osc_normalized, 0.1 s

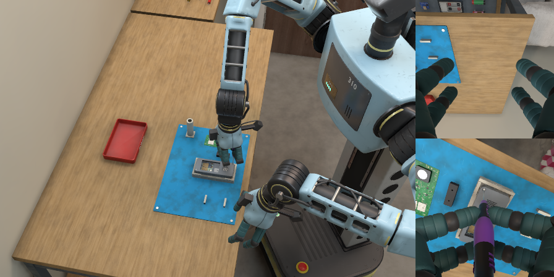R 415 -31 77, 1 0 -100, 8 100 0, 3, tips 19 -10 108, 19 9 108, -19 5 106, -19 -5 106. L 475 231 173, 31 -17 -94, 48 88 0, 65, tips 19 41 131, 19 -41 131, -19 -41 131, -19 41 131. Base. Camera 707 680 1135, -19 -59 -79, -95 31 0

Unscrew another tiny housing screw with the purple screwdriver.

[-0.002, -0.001, -0.006, 0.000, 0.000, 0.000, 1.00, 0.000, 0.000, 0.000, 0.000, 0.000, 0.000, 0.000, 0.000, 0.000, 0.000, 0.000, 0.000, 0.000, 0.000, 0.000, 0.000, 0.000, 0.000, -0.18, 0.000, 0.000, 0.000, 0.000, 0.000, 0.000, 0.000, 0.000, 0.000, 0.000, 0.000, 0.000, 0.000, 0.000, 0.000]
